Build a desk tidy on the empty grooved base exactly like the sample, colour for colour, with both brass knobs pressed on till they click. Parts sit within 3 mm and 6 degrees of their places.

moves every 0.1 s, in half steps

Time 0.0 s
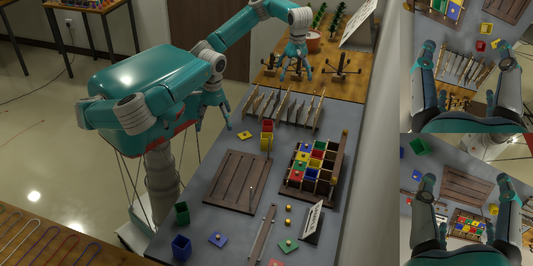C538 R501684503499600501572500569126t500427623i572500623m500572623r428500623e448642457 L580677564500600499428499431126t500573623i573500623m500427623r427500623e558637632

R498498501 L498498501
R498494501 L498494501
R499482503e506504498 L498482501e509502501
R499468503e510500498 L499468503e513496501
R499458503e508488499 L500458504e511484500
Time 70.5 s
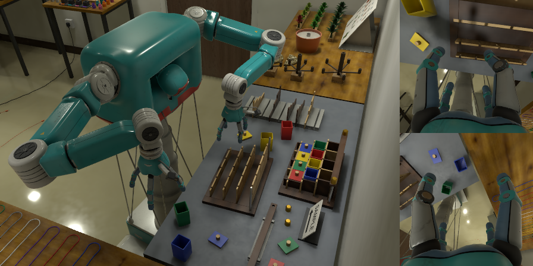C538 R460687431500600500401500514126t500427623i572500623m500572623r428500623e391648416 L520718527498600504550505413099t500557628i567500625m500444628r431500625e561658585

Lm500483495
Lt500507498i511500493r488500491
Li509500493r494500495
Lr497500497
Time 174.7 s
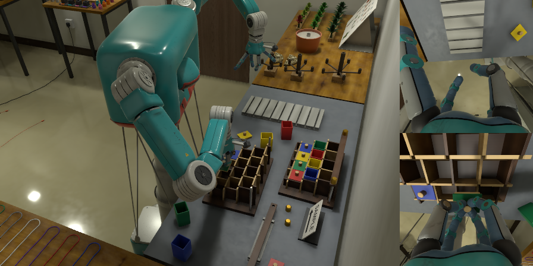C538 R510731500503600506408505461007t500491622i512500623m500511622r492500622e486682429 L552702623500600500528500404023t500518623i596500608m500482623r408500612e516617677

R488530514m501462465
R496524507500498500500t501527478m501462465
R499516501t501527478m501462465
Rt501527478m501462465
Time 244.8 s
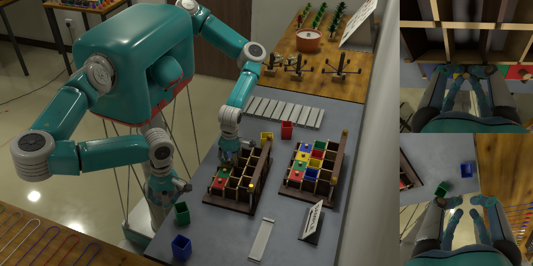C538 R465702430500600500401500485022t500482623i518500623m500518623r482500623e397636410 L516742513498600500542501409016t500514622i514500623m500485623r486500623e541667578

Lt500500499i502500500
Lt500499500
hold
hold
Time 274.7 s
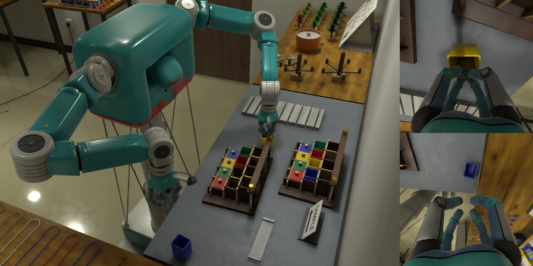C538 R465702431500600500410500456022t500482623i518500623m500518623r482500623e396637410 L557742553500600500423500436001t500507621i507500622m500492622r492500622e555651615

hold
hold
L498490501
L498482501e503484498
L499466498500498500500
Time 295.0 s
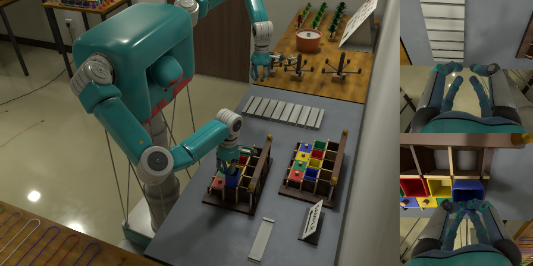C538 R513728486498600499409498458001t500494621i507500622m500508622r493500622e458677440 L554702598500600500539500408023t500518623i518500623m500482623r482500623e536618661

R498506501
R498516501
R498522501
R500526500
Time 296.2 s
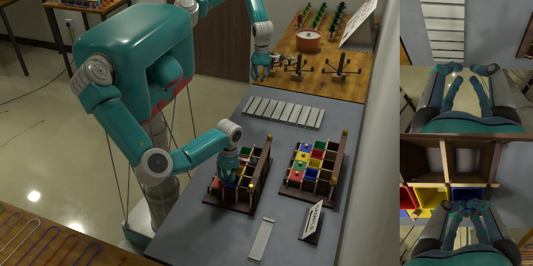C538 R513739486498600499409498458004t500491622i509500623m500509623r491500623e457680442 L554702598500600500539500408023t500518623i518500623m500482623r482500623e536618661

Rt500497500i503500500m500503500r497500500
Rt500497499i503500499m500503499r497500499
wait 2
Ri501500500m500501500r499500500
hold
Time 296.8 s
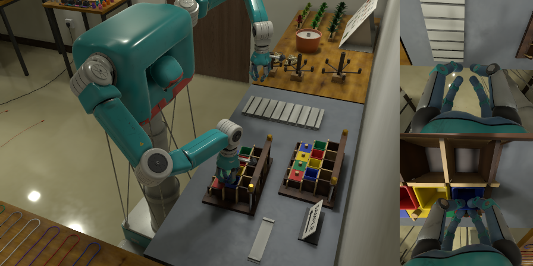C538 R513739486498600499409498458011t500488621i512500622m500512622r488500622e457680442 L554702598500600500539500408023t500518623i518500623m500482623r482500623e536618661

hold
R498490501
R498484501
R500472500
R497460499
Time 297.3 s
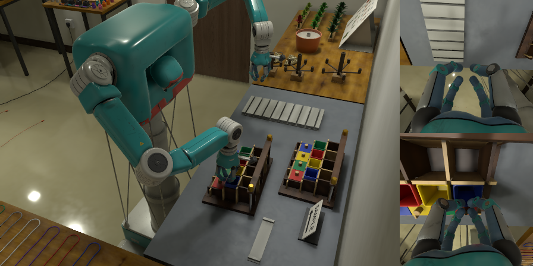C538 R513736486498600499409498458011t500488621i512500622m500512622r488500622e457679441 L554702598500600500539500408023t500518623i518500623m500482623r482500623e536618661

R489448498t500500501i501500501m500501501
R476440492t500499501i502500501m500502501r498500501
R455430486t500498501i502500501
R438424481t500494501i506500501m500505500r494500501e474458445
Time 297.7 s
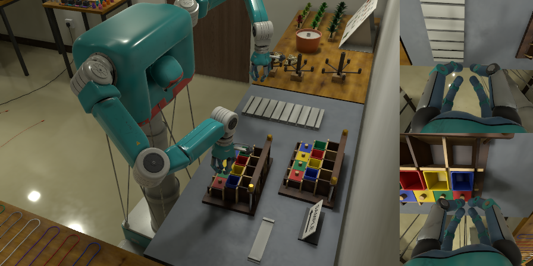C538 R509725485498600499409498458013t500487622i513500622m500513623r487500622e455675436 L554702598500600500539500408023t500518623i518500623m500482623r482500623e537618661

R424422478t500486501i513500501m500513500r487500501e470434431
R416420476e467418431
R418424476i509500500e462426441
R427432478r495500500e459446455
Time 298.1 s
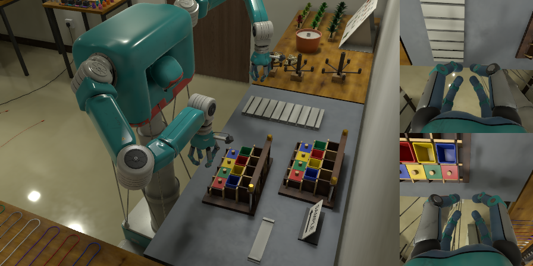C538 R490707479499600499409499458037t500474623i524500623m500525623r476500623e448659422 L554702598500600500539500408023t500518623i518500623m500482623r482500623e536618661

R448452486e471466473
R467468490
R485484495
R494492499
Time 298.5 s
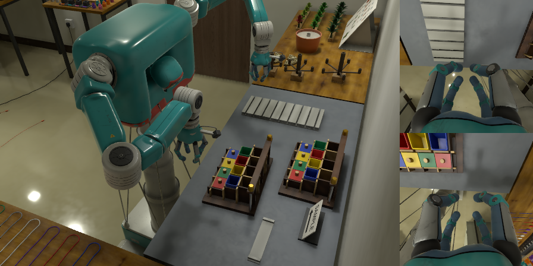C538 R482699476498600499409498458040t500473623i526500623m500527623r473500623e443654418 L554702598500600500539500408023t500518623i518500623m500482623r482500623e536618661

hold
hold
hold
hold
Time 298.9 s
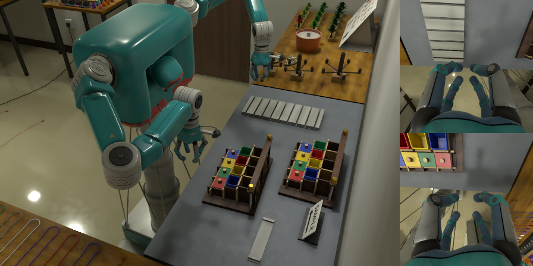C538 R482699476498600499409498458040t500473623i526500623m500527623r473500623e443654418 L554702598500600500539500408023t500518623i518500623m500482623r482500623e536618661

hold
hold
hold
hold
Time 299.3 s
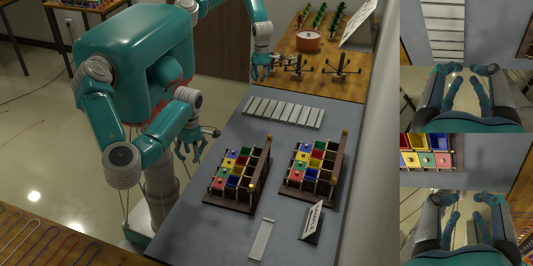C538 R482699476498600499409498458040t500473623i526500623m500527623r473500623e443654418 L554702598500600500539500408023t500518623i518500623m500482623r482500623e536618661

hold
hold
hold
hold
R498498501
done
